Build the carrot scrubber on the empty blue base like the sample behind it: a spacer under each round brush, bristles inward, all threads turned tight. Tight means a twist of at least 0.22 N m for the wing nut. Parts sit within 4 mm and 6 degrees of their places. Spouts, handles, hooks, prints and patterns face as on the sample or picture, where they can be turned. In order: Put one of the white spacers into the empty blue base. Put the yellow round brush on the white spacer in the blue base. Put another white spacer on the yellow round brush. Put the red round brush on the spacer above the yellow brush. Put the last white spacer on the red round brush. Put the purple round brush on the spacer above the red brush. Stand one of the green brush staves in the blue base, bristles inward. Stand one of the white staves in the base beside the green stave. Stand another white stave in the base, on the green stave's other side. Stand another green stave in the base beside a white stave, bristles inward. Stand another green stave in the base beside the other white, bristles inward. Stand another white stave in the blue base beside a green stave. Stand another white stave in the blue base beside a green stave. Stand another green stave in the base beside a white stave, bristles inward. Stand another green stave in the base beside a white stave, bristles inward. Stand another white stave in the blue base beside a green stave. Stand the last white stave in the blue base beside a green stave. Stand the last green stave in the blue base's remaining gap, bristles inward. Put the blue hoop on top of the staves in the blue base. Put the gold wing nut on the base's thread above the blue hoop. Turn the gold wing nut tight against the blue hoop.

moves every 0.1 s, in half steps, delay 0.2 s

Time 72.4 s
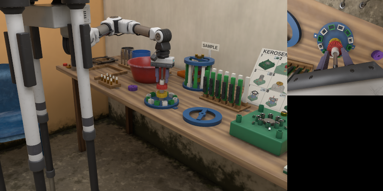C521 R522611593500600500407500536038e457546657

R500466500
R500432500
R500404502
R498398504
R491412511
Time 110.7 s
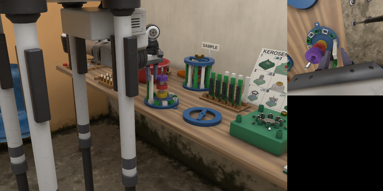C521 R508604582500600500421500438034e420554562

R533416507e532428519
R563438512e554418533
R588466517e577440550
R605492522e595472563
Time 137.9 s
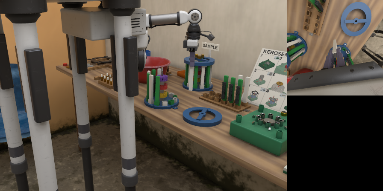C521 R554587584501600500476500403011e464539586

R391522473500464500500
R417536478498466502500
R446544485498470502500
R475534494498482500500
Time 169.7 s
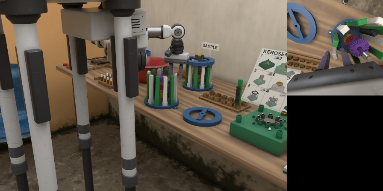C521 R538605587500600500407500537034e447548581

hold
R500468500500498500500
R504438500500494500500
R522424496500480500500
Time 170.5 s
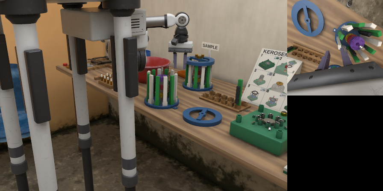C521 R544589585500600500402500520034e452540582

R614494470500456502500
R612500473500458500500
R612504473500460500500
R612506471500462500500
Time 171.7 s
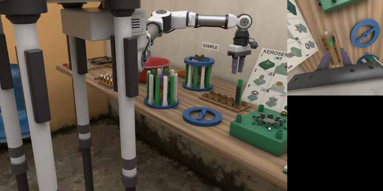C521 R610592569500600500419500441034e518533580

R506556499500498498466
R498536500
R498514500
hold
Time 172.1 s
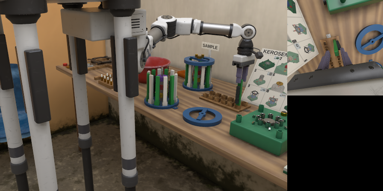C521 R614603568500600500422500437034e524539579

hold
R500500500
hold
hold
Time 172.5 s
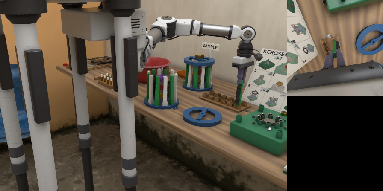C521 R614604568500600500422500438011e523540579

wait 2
R500472500
R498444500
R489422507500506500500
R478424518500514500500
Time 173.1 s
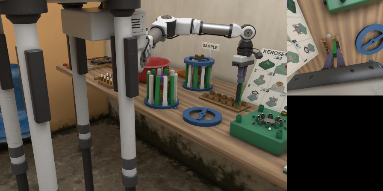C521 R614602568500600500422500438011e523539579

R451448537500518500500
R427476554500518500500
R407492556500518500500
R397496551500518500500
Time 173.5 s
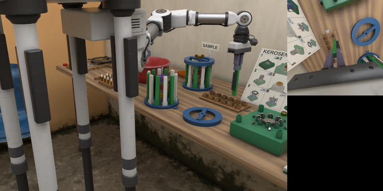C521 R607588573500600500416500445011e518533580

R390498543500520500500
R388500542500518500500
R387500538500518500500
R387500536500518500500
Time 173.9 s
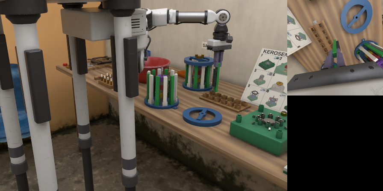C521 R585587583501600500410501457011e497532585

R387500534500520502500
R385502534500520502500
R387510534500520500500
R391520531500520500500
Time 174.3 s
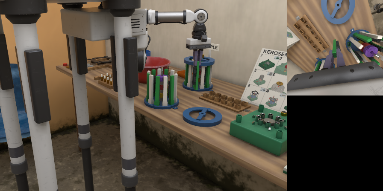C521 R562587590500600500405500470011e473533586

R416534523500518500500
R445542514500516502500
R475532507500510502500
R492514503
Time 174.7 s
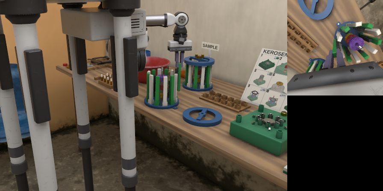C521 R542593596501600500401501483011e453537582

R500502500
hold
hold
R500508500
R500518502
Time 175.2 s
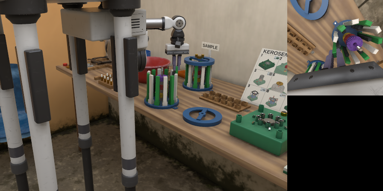C521 R540596596500600500401500486011e450539581

R500526502
R500528500
R500528500
R500528500
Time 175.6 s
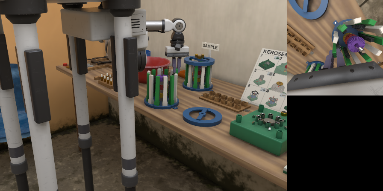C521 R540600596500600500401500486011e450541581

R500520500
hold
hold
R500506500500500500523
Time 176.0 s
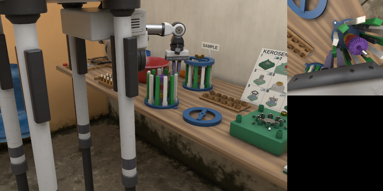C521 R539603596500600500401500486011e450543582

hold
hold
hold
hold
hold
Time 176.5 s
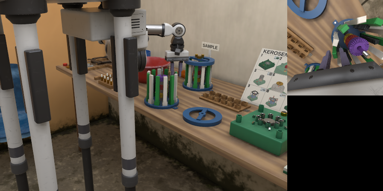C521 R540604596500600500401500486034e450543582

hold
hold
R500466500500502500500
R502434496500506500500
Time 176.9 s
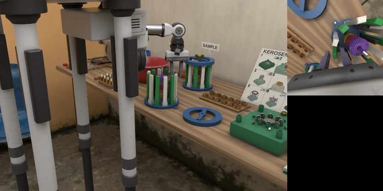C521 R539604596500600500401500486034e450543582

R512416477500516500500
R523422451500528500500
R537440424500534500500
R545460407500534500518
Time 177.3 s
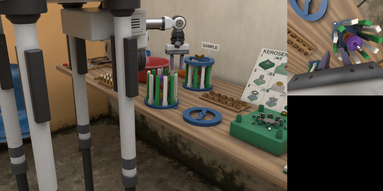C521 R540593595500600500400500491034e450538581

R552478396500532500500
R554492394498530500500
R554508394498528500500
R552524396500528500500
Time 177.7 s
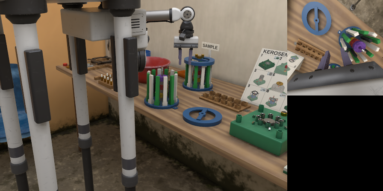C521 R549584577500600501401500515041e458533582

R547550407500524500500e576504514
R540574420500522500500
R532594438498516500500
R524608455498512498500
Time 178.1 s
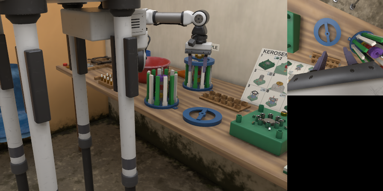C521 R560589556500600501406500533052e474532586

R515614472
R508616483500504498500
R505614491
R504606496
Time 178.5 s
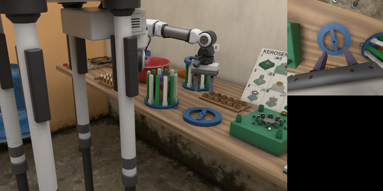C521 R565610546500600500409500542052e485541588

R502588498
R500566500
R500538502
hold
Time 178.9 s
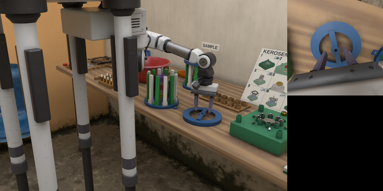C521 R565632545500600500410500543052e489552590

hold
hold
hold
R498500502500502500490
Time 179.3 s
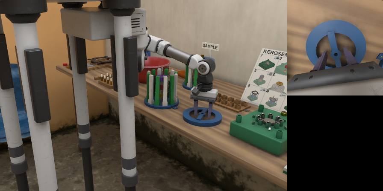C521 R565637545500600500410500543052e490554590

R498502504500504500460
R498502504500504500460
R500500504500502500460
R500500502500500500467
hold
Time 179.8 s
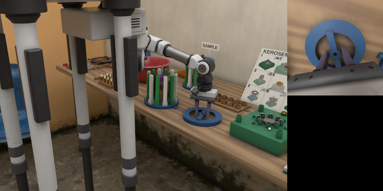C521 R565637545500600500411500545033e489554590

hold
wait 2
R500468500
R500434500500496500500
R496404502500484500500
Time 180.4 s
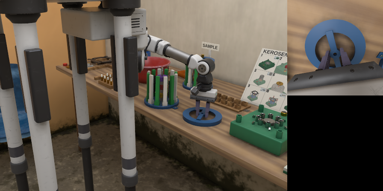C521 R565637546500600500411500545031e489554590

R494392505500474500500e479450494
R489386511500468502500
R484388518500464502500
R477392526500460500500
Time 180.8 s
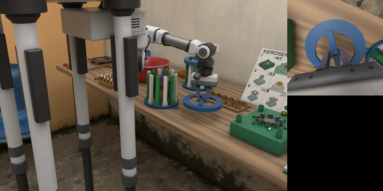C521 R565617546501600500406501533031e486545589

R469398533500458500500
R456408547498456500500
R448420560498456500500
R437442571500458500500
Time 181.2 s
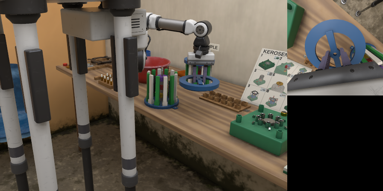C521 R559595552500600500400500505031e477534586

R429462577500460502500
R426482582500464502500
R424494586500466502500
R424502586500468500500
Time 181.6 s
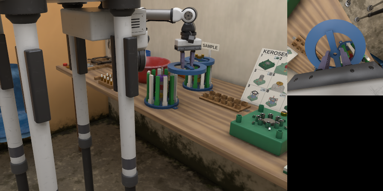C521 R546584566500600500403500475031e458529581

R424506586500468500500
R426510582500466500500
R433516575502468502500
R453524553502474502500
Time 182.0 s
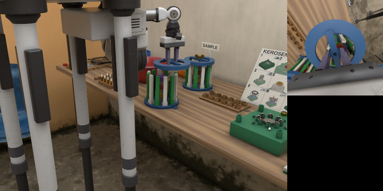C521 R530584584500600499412500453031e442531575

R473528531500480500500
R489520513
hold
hold
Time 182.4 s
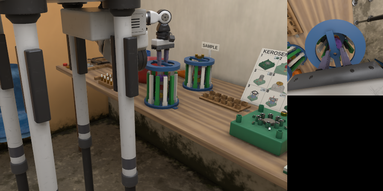C521 R522589594500600500421500438031e434534571

hold
hold
R502510500
R502520498
R502524498
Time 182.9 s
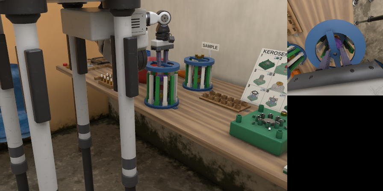C521 R522590594500600500421500438031e433535570

R500524500
R500524500e500500500
R500524502e502502502
R500522502e500506502
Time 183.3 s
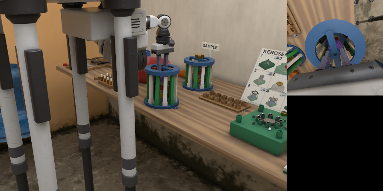C521 R522595594500600499421500438031e433537571

R500520502e502512504
hold
R500504502
hold
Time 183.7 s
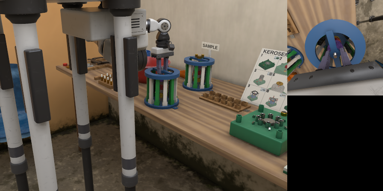C521 R522599594500600500421500439031e433538571

hold
R500506502500500500515
hold
hold
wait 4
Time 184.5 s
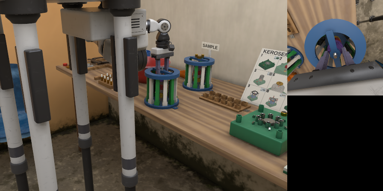C521 R522600594500600500421500439046e433538571

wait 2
R500466500
R498432500
R498416500
R500428498
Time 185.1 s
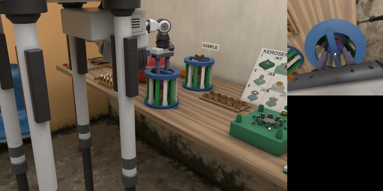C521 R522598594500600500421500439046e433537571

R500456498
R500484500
hold
hold
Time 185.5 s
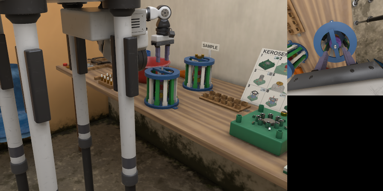C521 R522583594500600500421500439046e434531569

hold
hold
B501501501
B502504503
B505508507
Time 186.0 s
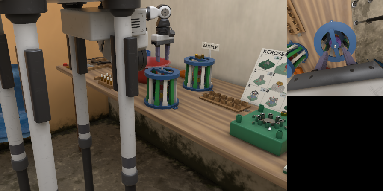C521 R522583594500600500421500439046e434531569

B508513511
B511518516
B513522519
B515525523
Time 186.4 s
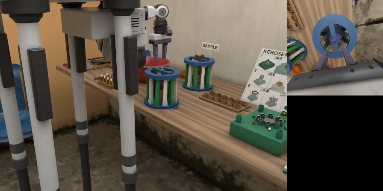C521 R518583600500600500423500437046e432531573

B517529526
R500500500 B519533529
B521536532
B522539535
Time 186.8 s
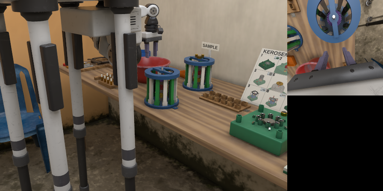C521 R508583615500600500426500432046e423531584

B523542537
B525544538
B526545540
B526546541
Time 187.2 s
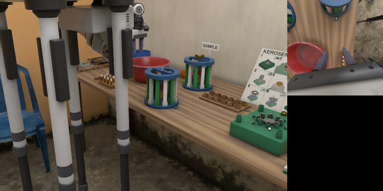C521 R487583642500600500434500425046e408531599

B526547542
B527548542
B527548542
B527547541
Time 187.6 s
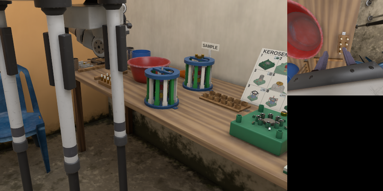C521 R465583665500600500442500418046e388531616

B526546541
B525545540
B524543538
B524541536
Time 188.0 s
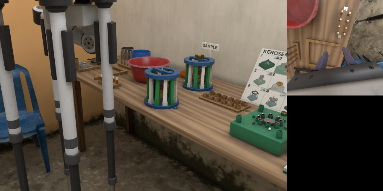C521 R436583689501600500453500412046e365531631

B522538533
B520535531
B518531528
B516528525
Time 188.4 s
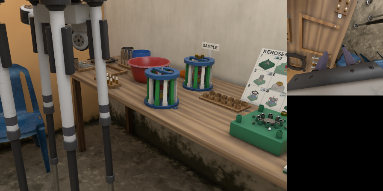C521 R405583709501600500463500407046e344531642

B514524521
B512520518
B510515514
B507511510
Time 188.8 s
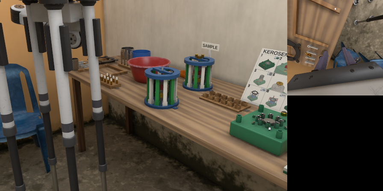C521 R388583717501600500469500405046e329531648

B504507506
hold
hold
hold
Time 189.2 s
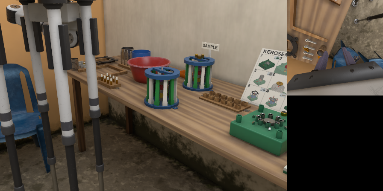C521 R379583722501600500472500404046e322531650

hold
hold
hold
hold
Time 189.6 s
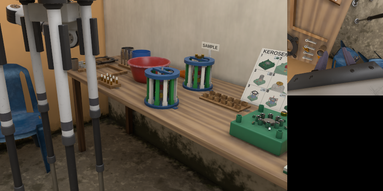C521 R379583721501600500472500404046e322531650

R505500526500476500516
R507500554500448500500
R510502577498426500500
R511504585498414500500
R513506591500410500500
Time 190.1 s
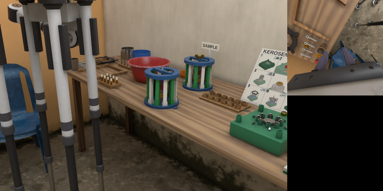C521 R380583725501600500483500402046e324529654

R513508593500408502500e537512573
R511514593500408502500e538526575
R513520593500408500500
R513526593500408500500
